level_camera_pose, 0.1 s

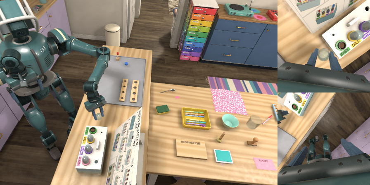R -478 706 625, 0 100 0, -66 0 -75, 110. L -174 949 686, 17 96 -24, -79 -1 -62, 36. Base. Camera 1084, 5 72 69, 100 -7 0
R381676406500600500434500425110 L456737422517596476421499438036 B500500500

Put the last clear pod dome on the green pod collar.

R381677406 L452737411515595474415499447034
